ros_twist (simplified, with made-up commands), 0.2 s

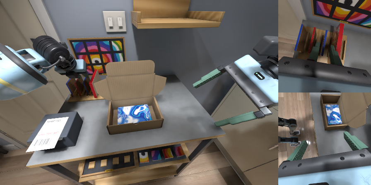R 401 -234 997, 24 59 -77, 95 2 31, 110. L 736 211 926, 61 -1 -79, -2 -100 0, 30. Base. Camera 235 -13 1194, 76 -12 -64, -15 -99 0

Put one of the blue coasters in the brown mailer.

right_twist: {linear: {x: 0.000, y: 0.000, z: 0.000}, angular: {x: 0.00, y: 0.00, z: 0.00}}
right_gripper: {position: 0.110}
left_twist: {linear: {x: 0.046, y: -0.002, z: -0.058}, angular: {x: 0.00, y: 0.00, z: 0.00}}
left_gripper: {position: 0.030}
cmd_vel: {linear: {x: 0.000, y: 0.000}, angular: {z: 0.00}}
